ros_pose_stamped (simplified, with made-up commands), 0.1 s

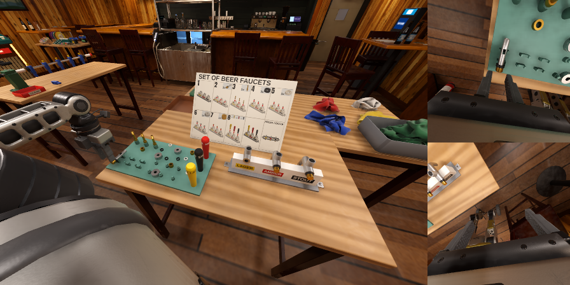R 377 -281 311, 0 0 -100, 0 -100 0, 110. L 179 577 65, -5 -1 -100, 30 -96 0, 29. Base. Head 34 42. Camera 109 47 460, 61 42 -67, 57 -82 0
right_pose: {position: {x: 0.3768, y: -0.2815, z: 0.3105}, orientation: {x: -1.000, y: 0.000, z: 0.000, w: 0.000}}
right_gripper: {position: 0.1100}
left_pose: {position: {x: 0.1795, y: 0.5768, z: 0.0654}, orientation: {x: 0.988, y: 0.150, z: -0.024, w: 0.004}}
left_gripper: {position: 0.0286}
base: {forward: 0.0000, left: 0.0000, turn_left: 0.000}
head: {pan: 0.602, tilt: 0.735}

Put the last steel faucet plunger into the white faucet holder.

left_pose: {position: {x: 0.1795, y: 0.5768, z: 0.0594}, orientation: {x: 0.988, y: 0.150, z: -0.024, w: 0.004}}
base: {forward: 0.0002, left: 0.0000, turn_left: 0.000}
head: {pan: 0.600, tilt: 0.733}
